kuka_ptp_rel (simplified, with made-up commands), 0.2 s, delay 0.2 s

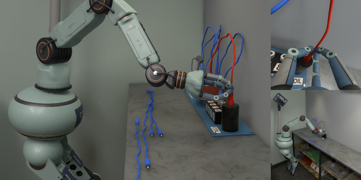R joints 37 47 93 -35 -51 111, 645 -381 156, 96 -19 -19, -19 -98 4, 0, tips 0 -15 145, 3 2 146, -5 4 142. Torso joints 276. Base. Camera 331 -1387 432, 0 97 -25, 100 -1 -5

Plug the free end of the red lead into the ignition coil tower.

PTP_REL {A1 0.04, A2 -0.47, A3 0.47, A4 -0.04, A5 -0.02, A6 0.00}
GRIP(42.2)
